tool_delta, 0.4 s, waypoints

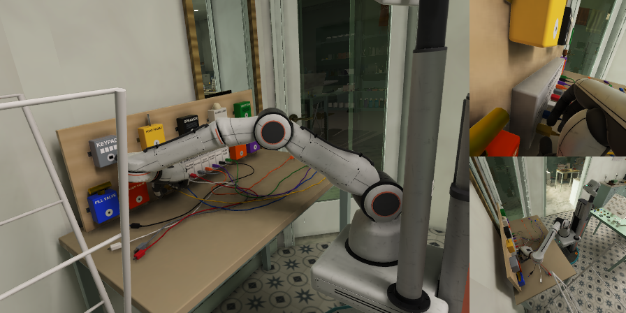R -299 435 1051, -19 86 47, 63 -26 73, 10, tips 24 44 155, 25 90 157, 9 61 105, -14 58 92, -31 56 84. Base. Camera 485, -3 30 95, 99 10 0

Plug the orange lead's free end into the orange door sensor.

R489511474500500500506t500496500i499504500m500500500r500499501l500499501 B500500500
